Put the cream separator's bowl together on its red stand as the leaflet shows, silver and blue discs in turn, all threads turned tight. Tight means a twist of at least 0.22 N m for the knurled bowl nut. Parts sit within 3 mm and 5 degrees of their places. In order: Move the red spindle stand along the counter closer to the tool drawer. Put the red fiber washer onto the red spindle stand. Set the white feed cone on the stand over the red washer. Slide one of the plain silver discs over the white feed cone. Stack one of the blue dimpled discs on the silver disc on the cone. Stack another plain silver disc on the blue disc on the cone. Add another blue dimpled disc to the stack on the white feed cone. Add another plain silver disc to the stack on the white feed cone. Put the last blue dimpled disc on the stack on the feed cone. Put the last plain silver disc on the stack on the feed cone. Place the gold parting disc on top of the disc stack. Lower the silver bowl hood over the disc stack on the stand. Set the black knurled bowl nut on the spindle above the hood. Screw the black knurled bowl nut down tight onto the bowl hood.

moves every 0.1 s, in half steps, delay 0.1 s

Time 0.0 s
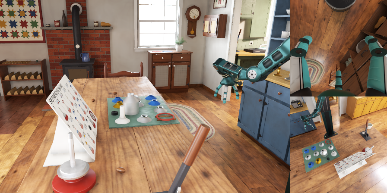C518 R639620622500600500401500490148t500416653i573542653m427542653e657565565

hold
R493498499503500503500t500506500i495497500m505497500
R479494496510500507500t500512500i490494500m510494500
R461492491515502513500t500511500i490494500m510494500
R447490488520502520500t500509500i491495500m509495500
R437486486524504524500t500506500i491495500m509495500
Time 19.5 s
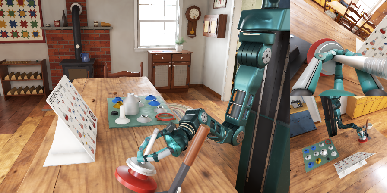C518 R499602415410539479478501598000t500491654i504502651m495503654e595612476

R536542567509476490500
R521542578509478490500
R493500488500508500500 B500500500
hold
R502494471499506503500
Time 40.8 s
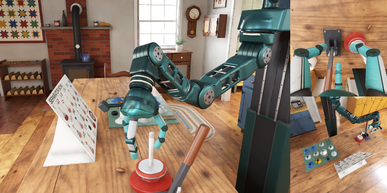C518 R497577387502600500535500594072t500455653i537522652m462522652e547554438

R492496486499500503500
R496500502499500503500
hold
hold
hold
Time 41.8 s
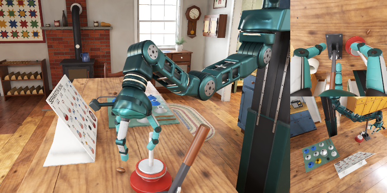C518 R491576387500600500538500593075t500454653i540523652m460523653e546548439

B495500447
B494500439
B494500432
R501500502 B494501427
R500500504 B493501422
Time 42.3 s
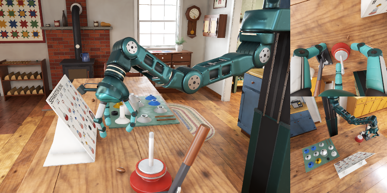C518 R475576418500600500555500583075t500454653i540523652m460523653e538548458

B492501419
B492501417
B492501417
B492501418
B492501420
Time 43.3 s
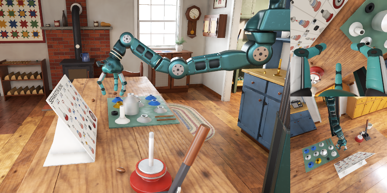C518 R464576513500600500591500542075t500454653i540523652m460523653e540548515

B496500458
R498500496 B497500467
R498500496 B498500477
B499500488
R498500496
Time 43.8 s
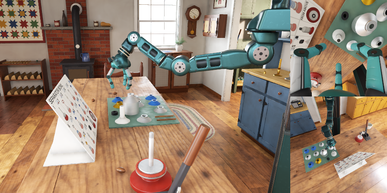C518 R471576540500600500596500527075t500454653i540523652m460523653e545548529

hold
hold
hold
hold
R499514498
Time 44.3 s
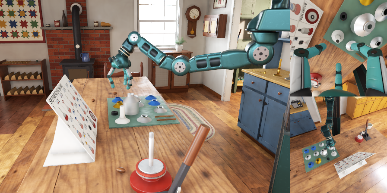C518 R472576541500600500597500526075t500454653i540523652m460523653e545548529

R497532493
R496552491500498500500
R498564495
R498570496
R499566498
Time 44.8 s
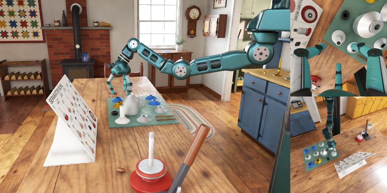C518 R471585540500600500596500527075t500454653i540523652m460523653e547554528

R500554500
R500540500
R500522500
hold
hold
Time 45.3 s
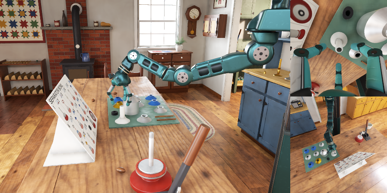C518 R471598540500600500596500527075t500454653i540523652m460523653e549560527

hold
hold
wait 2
R501522502t500506500i495497500m505497500
R501546502499500498500t500512500i490494500m510494500
R501562502t500512500i490494500m510494500
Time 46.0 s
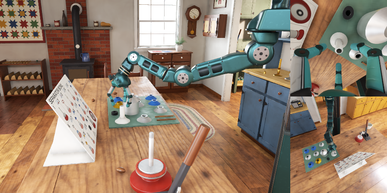C518 R471601540500600500596500527070t500457653i538522652m462522653e549561527

R501560502t500513500i490494500m511494500
R503550501t500513500i490494500m511494500
R500532500t500513500i490494500m511494500
R500514500t500512500i489494500m511494500
Rt500506500i490494500m507496500
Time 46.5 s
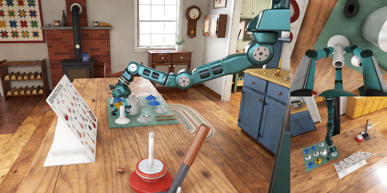C518 R471613540501600500596499527032t500478653i522513653m478513653e551565527

Rt500502500i495497500m505497500
Rt500502499i499499499m502499499
Rt500508496i492495495m509495495
Rt500513494i486492492m515491492
R499496498t500510496i488493494m512493494
R502480490500498500500t500510495i487492493m513492493
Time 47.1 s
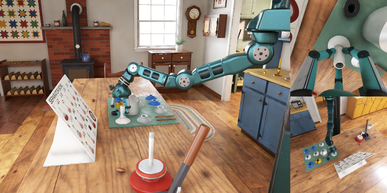C518 R471614540501600500596499527021t500483652i517510652m483510652e551565527

R506460478498496501500
R513446455498492501500
R520438432500488500500t500511495i486492492m514492492
R524436415502484499500t500513494i483490490m517490490
R527438407500482500500t500515493i481489489m519489489
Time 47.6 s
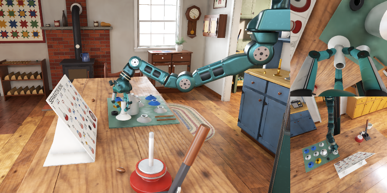C518 R473605533500600499595500531020t500484652i517510652m484510652e551568523

R527442403499482498500i480488488m520488488
R529444402499480498500
R528446400499480498500
R528448400499480498500i481489489
R529450398499478498500t500514493m519489489
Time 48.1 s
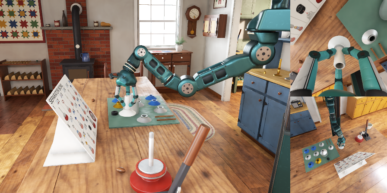C518 R480590509500600500589500546019t500484652i517510652m484509652e550569511

R528452396500478500500
R529456398500478500500
R529458398499478498500
R531460397499478498500
R530460395500476500500
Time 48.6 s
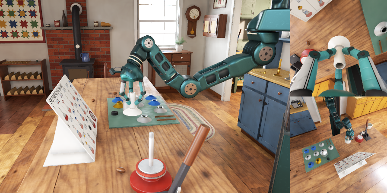C518 R488578482500600500578500563019t500484652i517510652m484509652e549565496

R530464395498476501500
R529466393497476499500
R531470392499476498500
R531472392500476500500
R531476390500478500500
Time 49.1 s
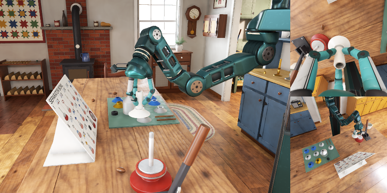C518 R496568454500600500563500578019t500484652i517510652m484509652e549558480

R531480392498478501500
R531486397498478501500
R529494407498480501500
R521510429500486500500
R512520453500490500500
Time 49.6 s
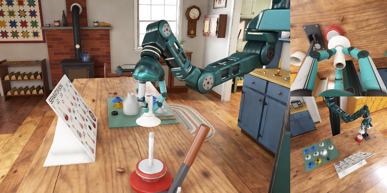C518 R504563426500600500546500589019t500484652i517510652m484509652e554550464

R506518478
hold
R501500502498500501500
hold
R501498502
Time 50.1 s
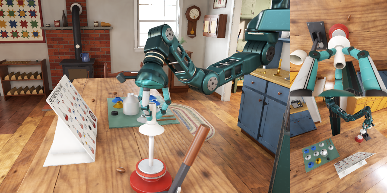C518 R506566417500600500540500592019t500484652i517510652m484509652e556551461

hold
Rt500513493i481490489m519490489
hold
Ri481490489m519490489
R501496502i481490489m520490489
Rt500514493i480489488m520490488
Ri480489488m521490488
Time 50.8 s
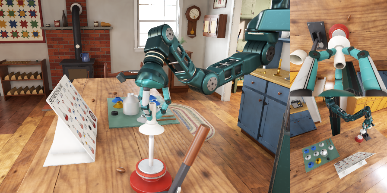C518 R506566417500600500540500592019t500484652i517510652m484509652e556551461

R500500500i480489488m521490488
R500510500i480489488m521490488
R499526498502500499500i480489488m521490488
R499536498i480489488m521490488
R501534497502500499500i480489488m521490488
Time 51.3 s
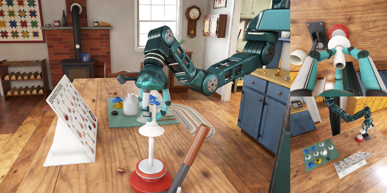C518 R506569417500600500540500592019t500484652i517510652m484509652e556552461

R502528499i480489488m521490488
R501524502i480489488m521490488
R501534502i480489488m521490488
R500546500i480489488m521490488
R500564500i480489488m521490488
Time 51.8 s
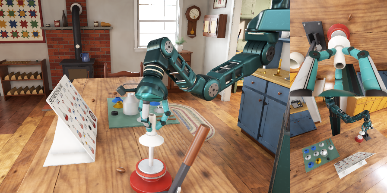C518 R506577417501600501540499592019t500484652i517510652m484509652e558558462

R500576500i480489488m521490488
R501576502i479490488m521490488
R501560502i479490488m521490488
R501544502i479490488m521490488
R500530500i479490488m521490488
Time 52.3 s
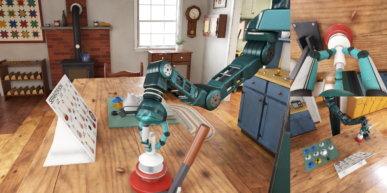C518 R506595417501600501540499592019t500484652i517510652m484509652e562568464

R500516500i479490488m521490488
Ri479490488m521490488
Ri479490488m521490488
Ri479490488m521490488
Ri479490488m521490488
R500500500t500507497i489495495m511495495
Rt500499500i499500500m501500500
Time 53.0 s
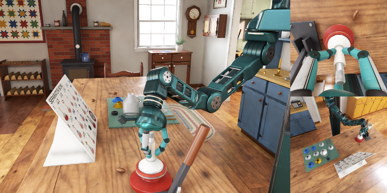C518 R506599417501600501540499592019t500484652i517510652m484509652e563570465

Ri501500500m499500500
Rt500499500i501501500m499501500
Rt500499499i501501499m499501499
Rt500498499i502501499m498501499
Rt500490500i508505500m492504500
Rt500484501i512507501m488507501
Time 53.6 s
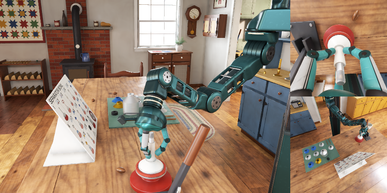C518 R506599417501600501540499592025t500481651i519511652m481511652e562570465

Rt500481501i515509501m485509501
Rt500481500i516509500m484509500
Rt500487500i511506500
hold
hold
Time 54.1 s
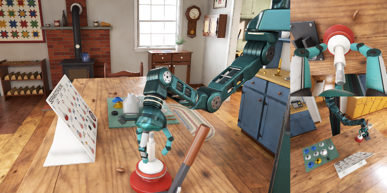C518 R506599417501600501540499592071t500456652i538522652m462522653e562570465

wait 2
R501498502
R501486502
R500466500
R498450510500502500500
R495446533500506500500
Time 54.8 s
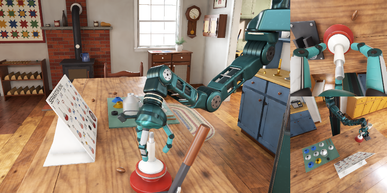C518 R506596417501600501540499592076t500454652i540523652m460523652e562569464

R490460561500512500500
R483488590500518500500
R480512609500522500500
R480520614500522500500
R482524613500522500500
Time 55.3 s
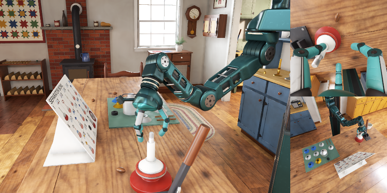C518 R503589432500600501549499587076t500454652i540523652m460523652e559572473

R483524610502524499500
R486526611502524499500
R488524612500524500500
R493526612500524500500
R495524613500526500500
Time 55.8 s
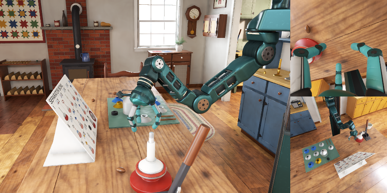C518 R499596464500600500568500573076t500454652i540523653m460523652e559581489

R497524613502526499500
R499524612502524499500
R501526611500524500500
R502526613501526502500
R503524612502526499500
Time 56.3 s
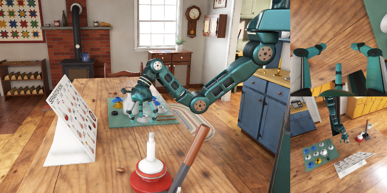C518 R498603494500600500583500556076t500454652i540523653m460523652e563587505

R504524614502526499500
R506524613500526500500
R507524610501526502500
R508524608501526502500
R508522603502524499500
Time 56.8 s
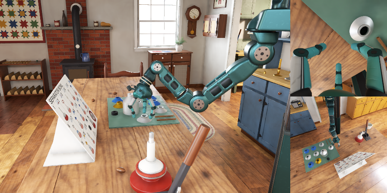C518 R499608521500600499593500537076t500454652i540523653m460523652e568591519

R507518591502520499500
R506514569500514500500
R503510542501510502500
R501504517
hold
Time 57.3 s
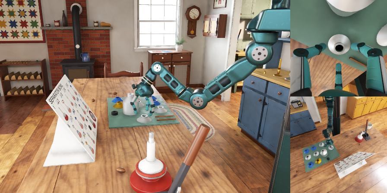C518 R501613545500600499598500519076t500454652i540523653m460523652e570591528

hold
R500500500
hold
hold
hold
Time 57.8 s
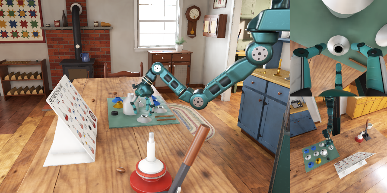C518 R501614545500600500598500518076t500454652i540523653m460523652e571591528

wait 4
R502500499
hold
hold
hold
R497518499t500506500i495497500m505497500
R497534499499500498500t500511500i490494500m510494500
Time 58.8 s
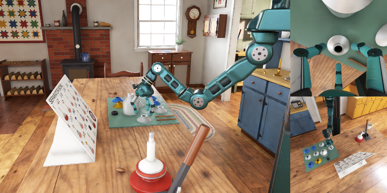C518 R501614545500600500598500518076t500454652i540523653m460523652e571591527

R500536500t500512500i490494500m510494500
R500524500t500512500i489494500m510494500
Rt500512500i489494500m510494500
Rt500510500i490494500m510494500
R500500500t500503499i496497499m504497499
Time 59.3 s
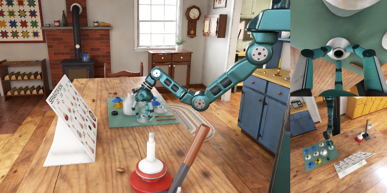C518 R501620545501600500598499518044t500471653i527515653m473516653e573593527

Rt500505498i493496497m506496497
hold
hold
R500484489500498500500
R498464477500494500500
R494446452501488502500t500505498i494497498m505497499
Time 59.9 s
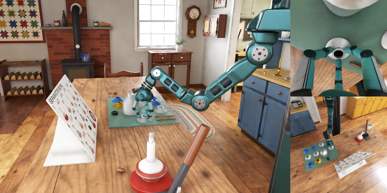C518 R501620545501600500598499518035t500474652i522513652m478513651e572593526

R491438430500484500500t500506498i493496497m506496498
R490436413500480500500
R490438404500478500500
R491442399500478500500
R491446399499476498500
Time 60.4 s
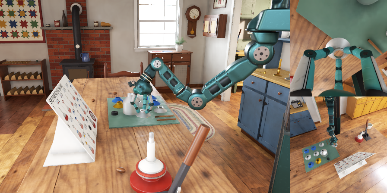C518 R499604526500600500594500533033t500475652i521512651m479512651e565588520

R492448397497476499500
R492450397497476499500
R495452395500476500500
R497454394500476500500
R499456393500476500500
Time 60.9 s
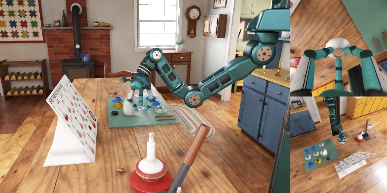C518 R497590498500600500585500553032t500475652i521512651m479512651e557580507

R501456393498476501500
R505458393498476501500
R507462392499476498500
R509464391500476500500
R513466390498476501500
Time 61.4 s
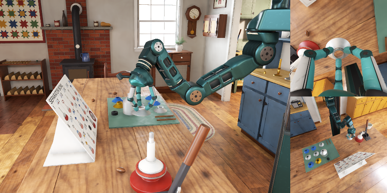C518 R498579470501600500571499570032t500475652i521512651m479512651e553571491

R514470389498476501500
R517472390498476501500
R520474391500478500500
R522478390500478500500
R519486393498478501500
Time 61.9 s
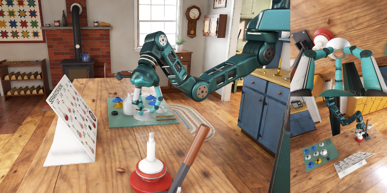C518 R501572441500600500554499584032t500475652i521512651m479512651e553561474

R517496401498480501500t500506498i492496497m508495497
R514510426498486501500i493496497
R509520455498490501500t500507498i491496497
R505516481t500508497i490495496m510494495
R502506495t500505498i493497498m507496497
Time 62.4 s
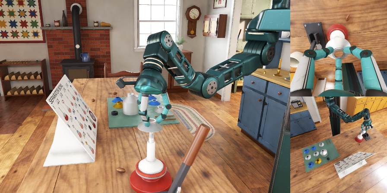C518 R505572418500600500541500591032t500475652i521512651m479512651e556555462

Ri493497498
hold
R500502500i493497497
R500518500504500498500
R500538500505500498500
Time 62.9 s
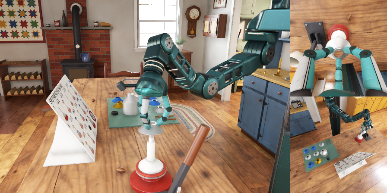C518 R506573417500600500540500592032t500475652i521512652m479512651e557555462

R499552498507500497500
R499556498510500498500
R499546498508500499500
R500536500
R500528500
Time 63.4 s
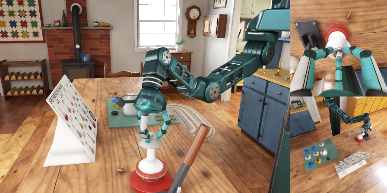C518 R506585417503600507540493591032t500475652i521512652m479512651e559559461

R501530502
R501540502
R500552500
R499554498
R499546498
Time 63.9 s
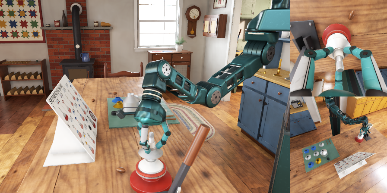C518 R506594417503600507540493591032t500475652i521512652m479512651e561565462

R500534500500500500500
R500524500
hold
R500504500
hold
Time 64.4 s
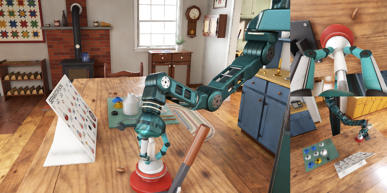C518 R506604417503600507540492591032t500475652i521512652m479512651e562568463

hold
Rt500502500i496498499m504498499
Rt500501500i499500500m501500500
Rt500499500i501501500m499500500
Rt500498500i502501500m499501500
Rt500498500i502501500m498501500
